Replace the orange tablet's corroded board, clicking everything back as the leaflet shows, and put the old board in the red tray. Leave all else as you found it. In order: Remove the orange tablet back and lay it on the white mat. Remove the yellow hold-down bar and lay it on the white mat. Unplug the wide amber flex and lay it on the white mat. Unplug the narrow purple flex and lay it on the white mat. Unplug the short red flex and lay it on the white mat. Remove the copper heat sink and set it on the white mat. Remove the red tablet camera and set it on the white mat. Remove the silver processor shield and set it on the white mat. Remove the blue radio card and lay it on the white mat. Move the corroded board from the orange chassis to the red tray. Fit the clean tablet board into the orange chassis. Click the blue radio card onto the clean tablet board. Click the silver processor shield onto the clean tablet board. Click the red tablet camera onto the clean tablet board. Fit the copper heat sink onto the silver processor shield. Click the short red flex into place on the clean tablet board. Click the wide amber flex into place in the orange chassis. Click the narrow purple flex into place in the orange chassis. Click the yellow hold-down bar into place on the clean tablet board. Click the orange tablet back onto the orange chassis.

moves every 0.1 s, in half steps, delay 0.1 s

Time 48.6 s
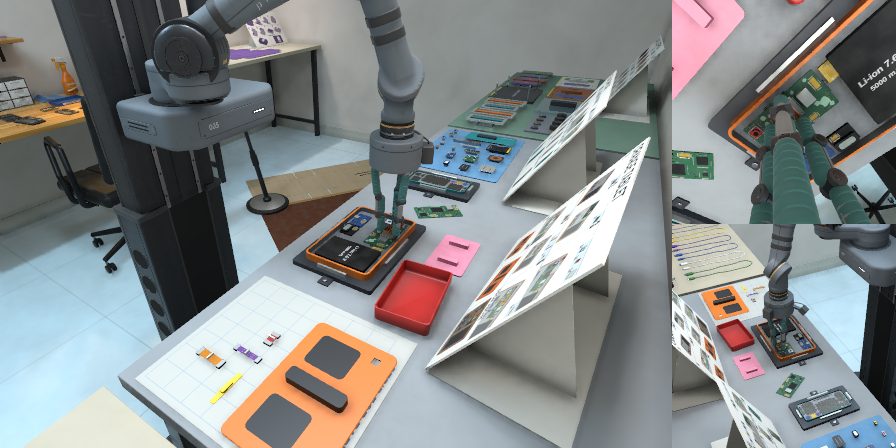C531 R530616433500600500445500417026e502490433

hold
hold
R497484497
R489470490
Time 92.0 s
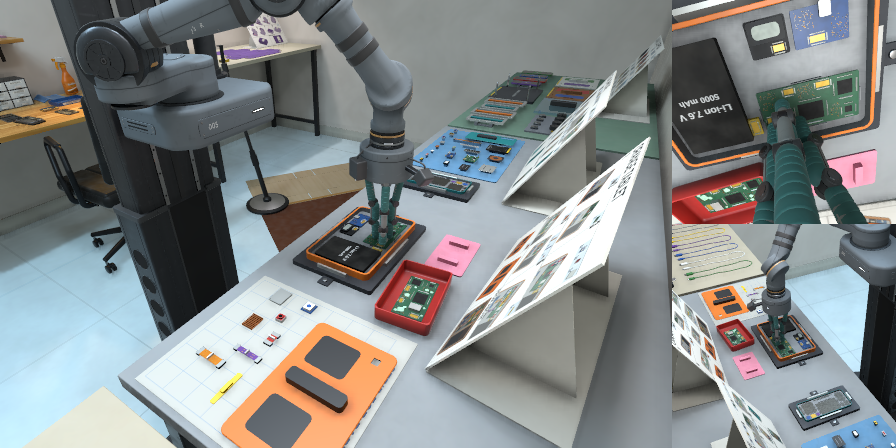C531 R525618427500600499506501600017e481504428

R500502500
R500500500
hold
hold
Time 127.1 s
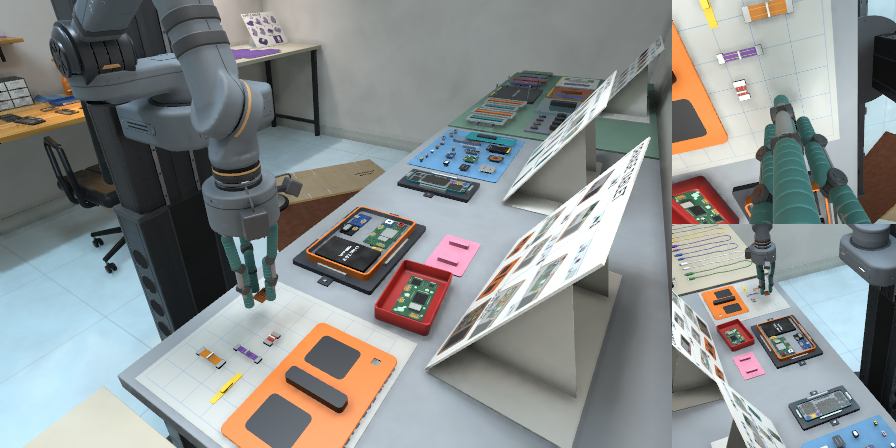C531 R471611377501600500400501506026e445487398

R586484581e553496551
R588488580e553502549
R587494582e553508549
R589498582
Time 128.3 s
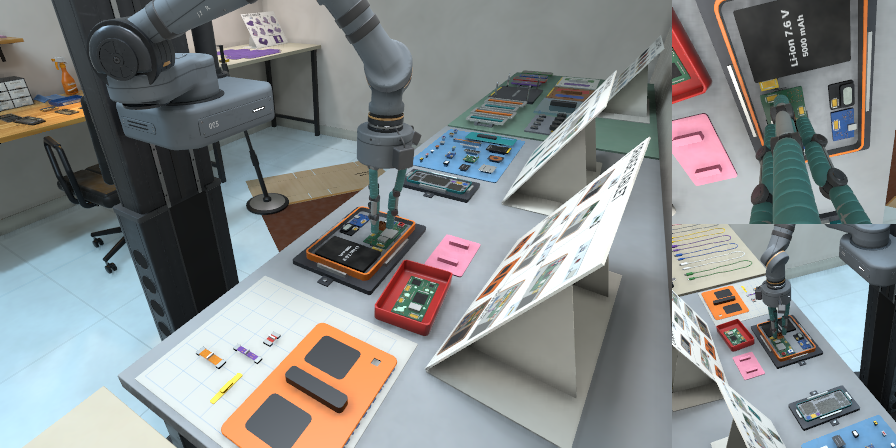C531 R525611428499600500400499505026e484495428

R508516506
hold
hold
hold
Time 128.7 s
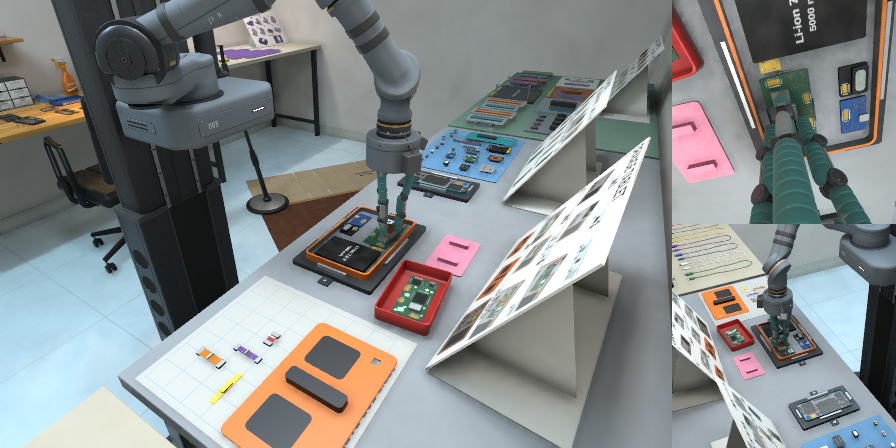C531 R528615431500600500400500505026e487499430

R500506500
R500512500
R500514500
R500514500
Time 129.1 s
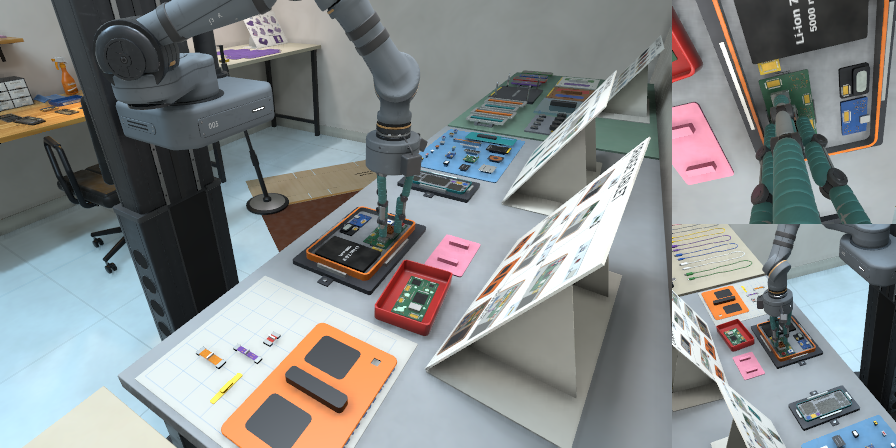C531 R528616431500600500400500505026e487499430

R498514499
R498516499
hold
R498516499
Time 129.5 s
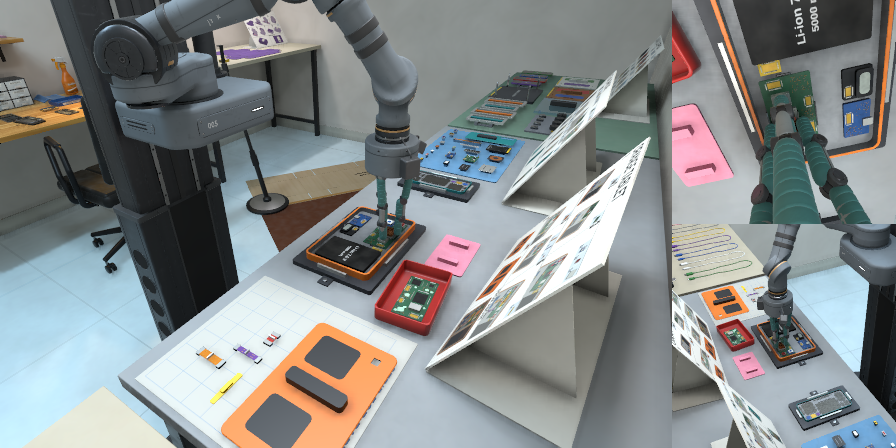C531 R528617431501600500400501505026e487500429

hold
hold
R500508500
R500504500
R500500500
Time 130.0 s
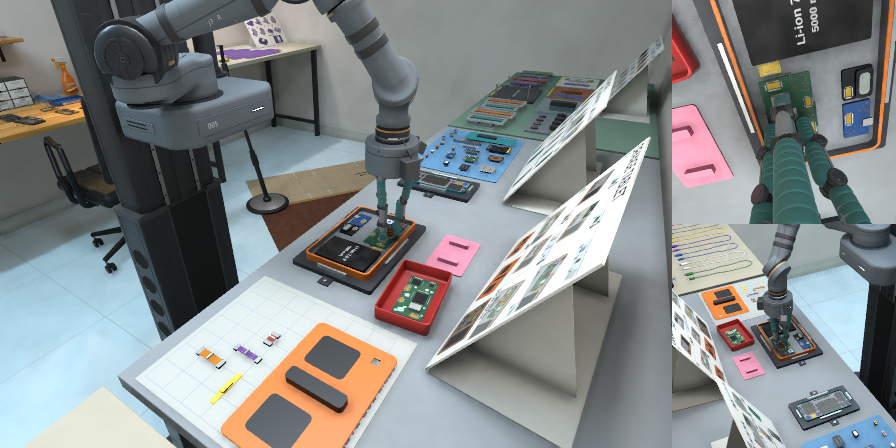C531 R528617431501600500400501505026e488500429

R500498500
hold
R500500500
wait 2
R500500500500500500510
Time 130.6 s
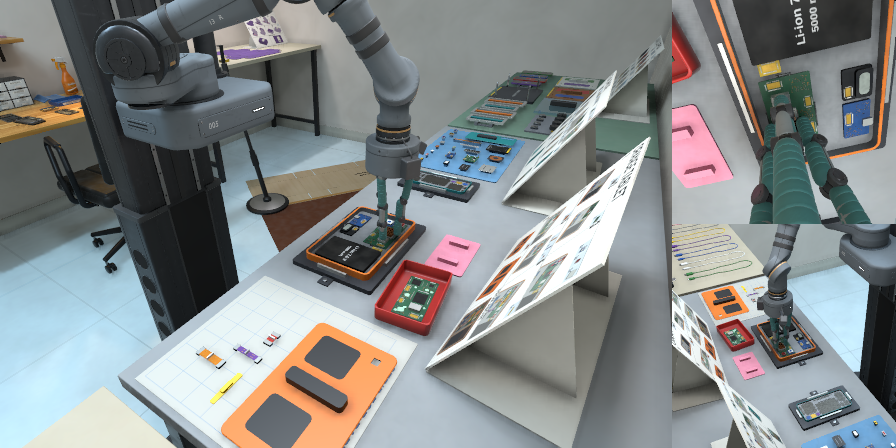C531 R528617431500600500400500505026e488500430

R500500500500500500507
hold
hold
hold
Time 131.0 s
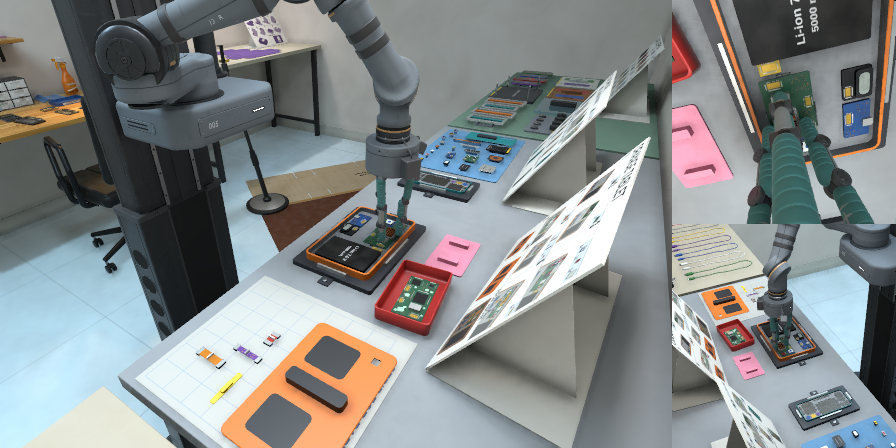C531 R528617431500600500400500505033e488500430

hold
R500498500
hold
R500490500
R500476500
R488464484500490500500e479478490
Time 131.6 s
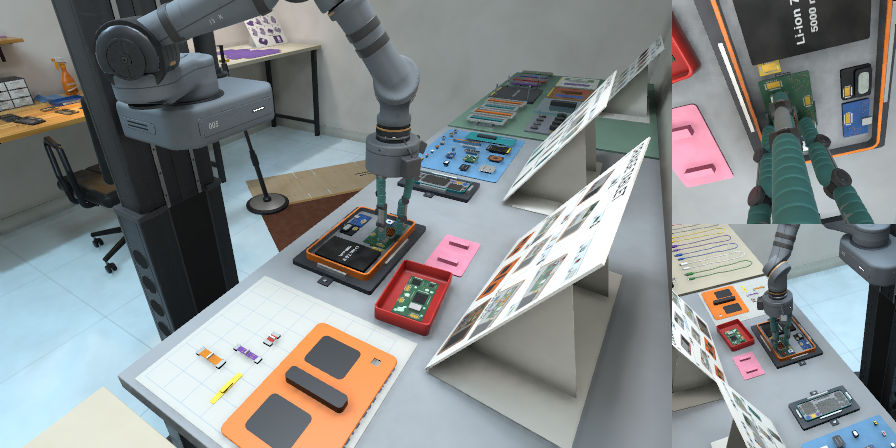C531 R528616431500600500400500505033e487499430

R465460457500472500500e463470474
R445466431500456500500e454464459
R435474415500444502500e449464450
R429484406500438502500e450472444
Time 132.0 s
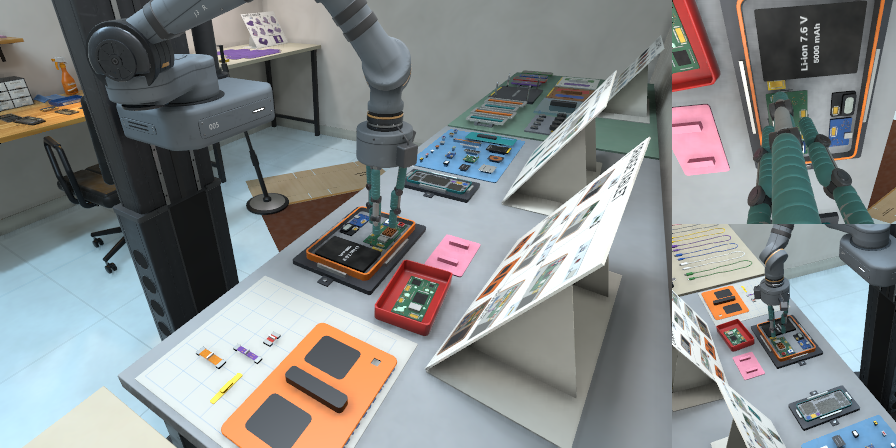C531 R522609423501600500401501486033e480493425

R426492404500438502500e450480444
R426494404500438502500e450486442
R426498404500436500500
R426504404500436500500
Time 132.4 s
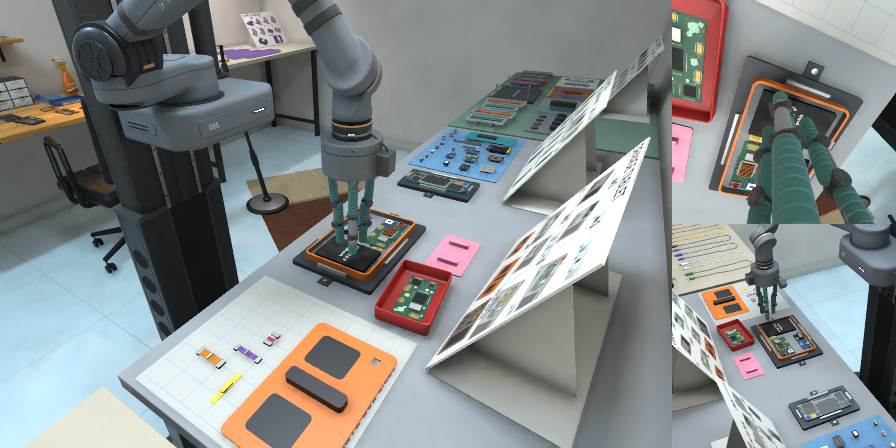C531 R506606402500600500417500444033e468488413

R426508404500436502500
R426510404499436502500
R426514404498436500500
R430522410498440500500
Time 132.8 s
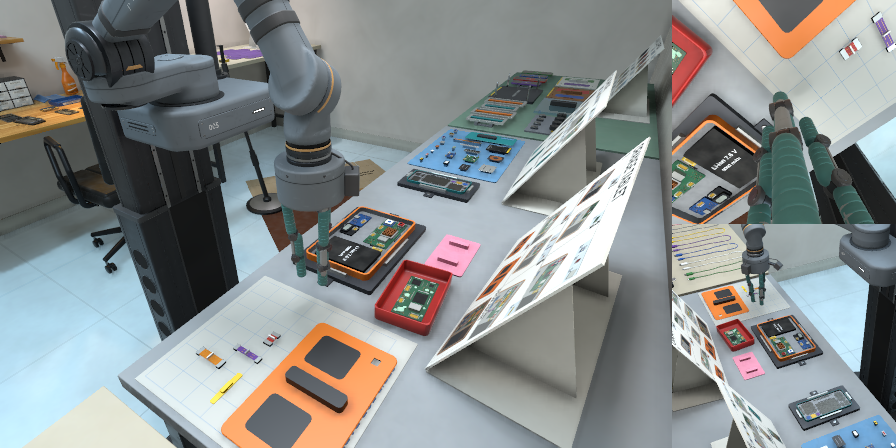C531 R490607382500600500452500412033e458487400

R438530420500448500500
R455534439498460500500
R475532465498476500500
R491522486498488500500e496520491
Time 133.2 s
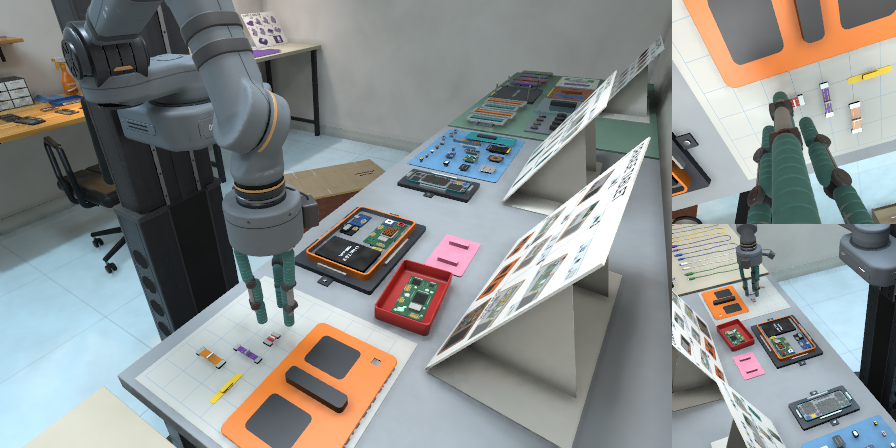C531 R477613364500600501489501401033e451492388

R497510497e498514499
hold
hold
hold
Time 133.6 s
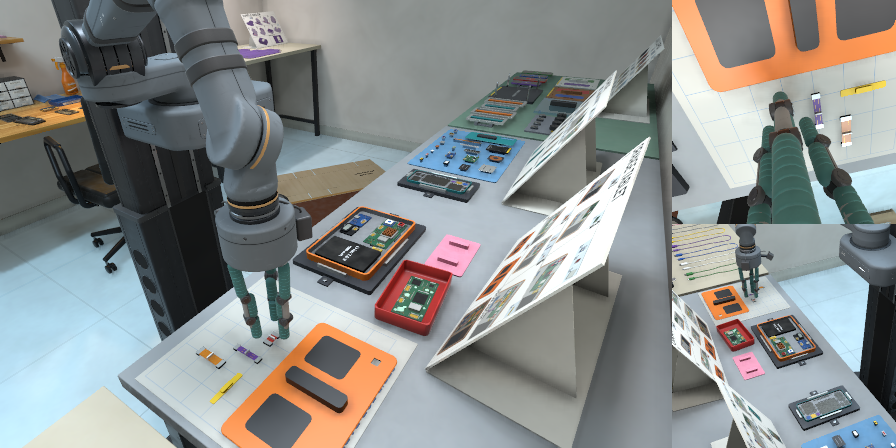C531 R476616362500600500494500400033e450495387

R500506502500500500479
R500510502
R500514500
R502514500
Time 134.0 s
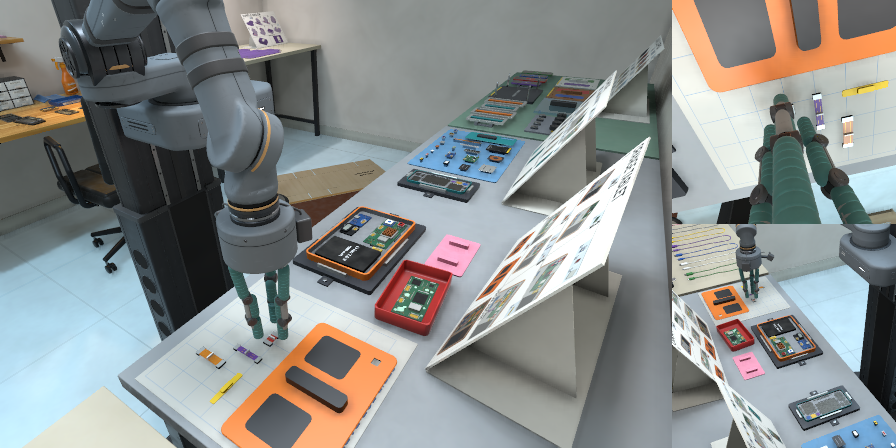C531 R476617363500600500494500400025e451496387

R502514500
R500514500
R500514500
R500514500
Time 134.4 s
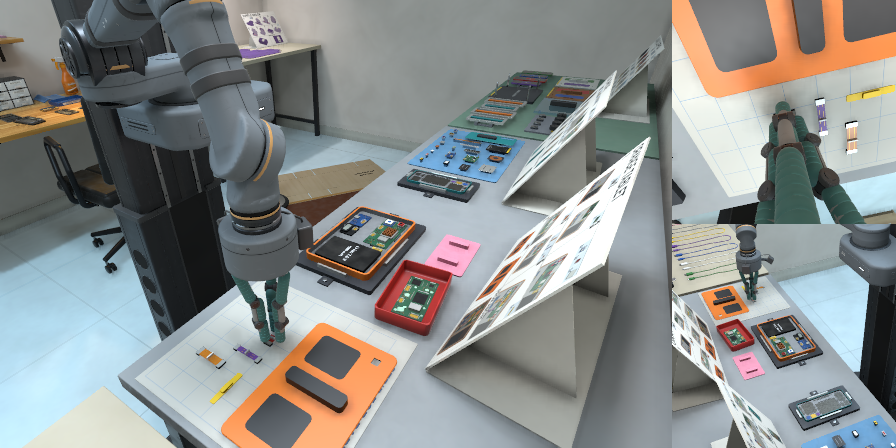C531 R476620363500600500494500400012e452498386

hold
R500502500
hold
hold
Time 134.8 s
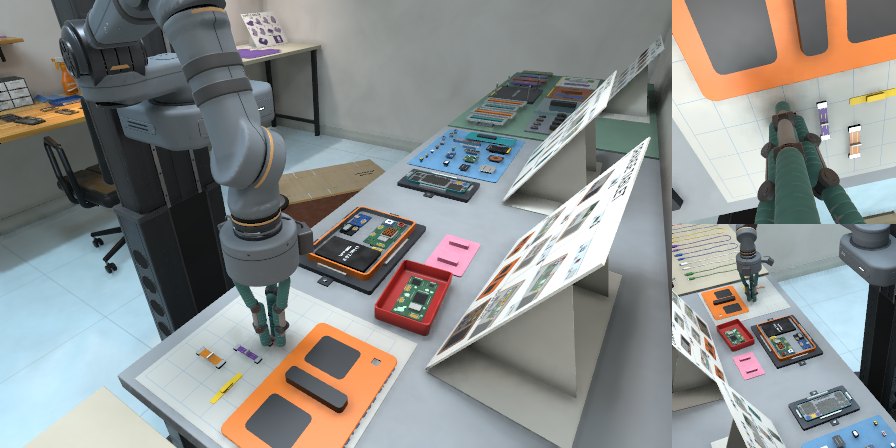C531 R476622363500600500494500400012e452499385

R500500500500500500494
R500500500500500500488
hold
hold
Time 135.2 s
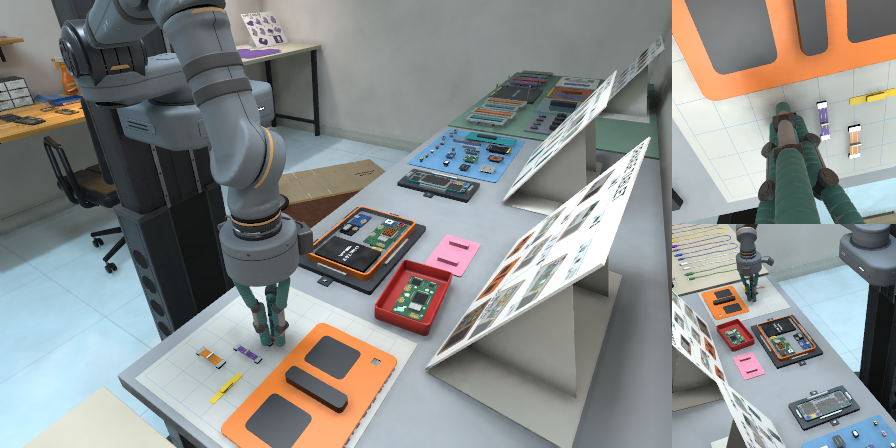C531 R476622363500600500494500400008e452499385

hold
hold
hold
hold
